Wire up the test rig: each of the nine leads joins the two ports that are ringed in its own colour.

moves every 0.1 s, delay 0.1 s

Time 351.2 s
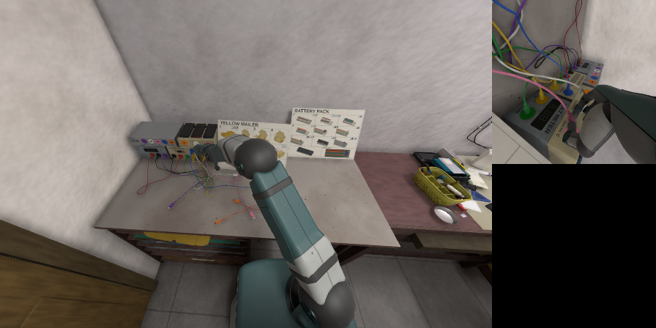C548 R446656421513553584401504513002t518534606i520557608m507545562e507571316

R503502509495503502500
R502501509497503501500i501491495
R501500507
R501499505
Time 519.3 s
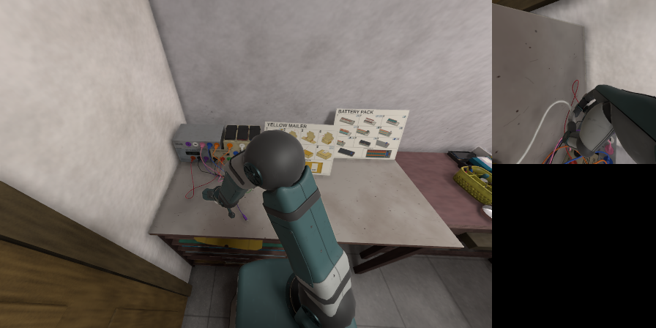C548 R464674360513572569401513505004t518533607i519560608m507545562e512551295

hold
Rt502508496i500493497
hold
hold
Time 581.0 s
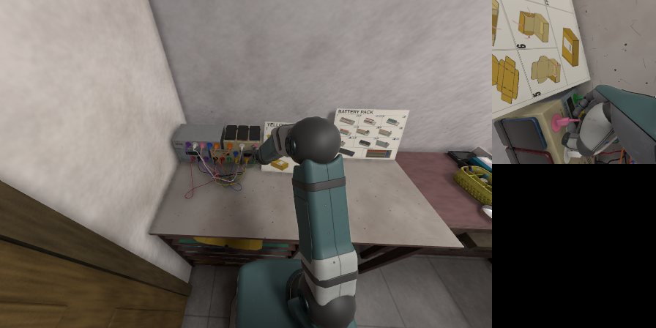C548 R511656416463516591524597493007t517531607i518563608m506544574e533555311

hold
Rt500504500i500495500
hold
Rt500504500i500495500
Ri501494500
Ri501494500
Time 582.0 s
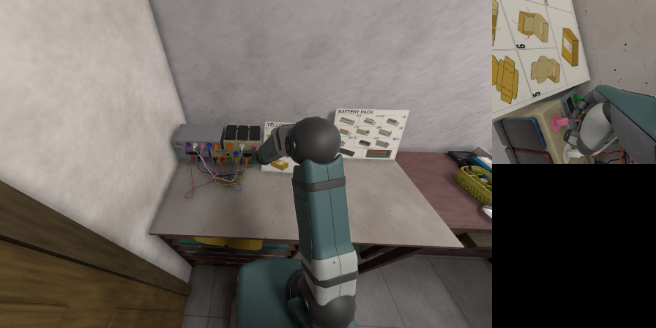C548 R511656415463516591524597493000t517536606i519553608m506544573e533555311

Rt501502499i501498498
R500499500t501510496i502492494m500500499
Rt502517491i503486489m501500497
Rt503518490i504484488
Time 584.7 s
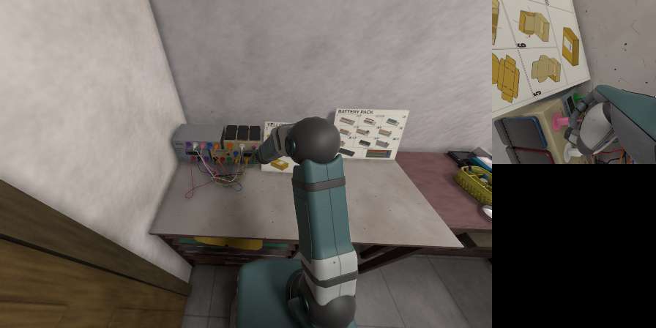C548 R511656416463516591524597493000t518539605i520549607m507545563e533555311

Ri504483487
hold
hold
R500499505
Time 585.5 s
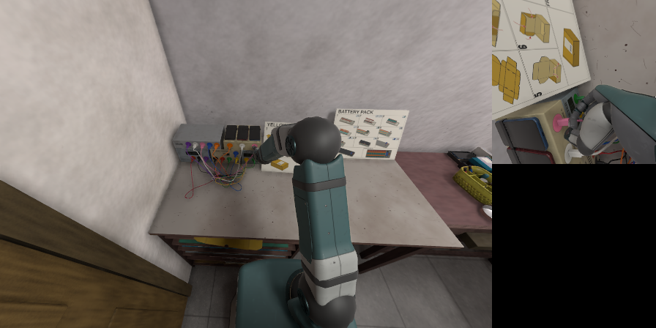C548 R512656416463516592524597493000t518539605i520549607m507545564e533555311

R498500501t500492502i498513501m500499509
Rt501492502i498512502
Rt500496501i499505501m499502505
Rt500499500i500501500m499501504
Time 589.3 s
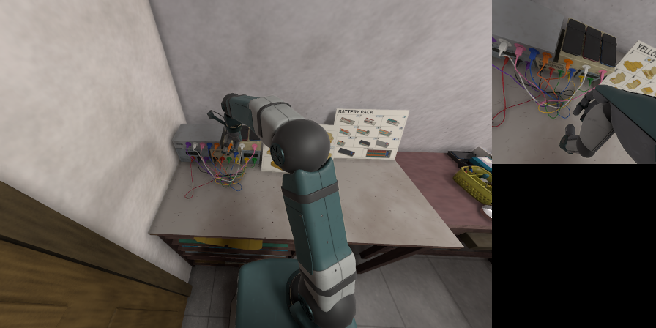C548 R481631380466581453543558569013t518527607i518566608m506544575e524551304

hold
hold
hold
hold
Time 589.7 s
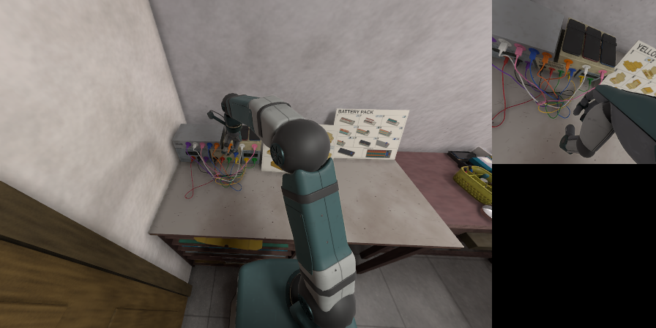C548 R481631380466581453543558569013t518527607i518566608m506544575e524551304

done
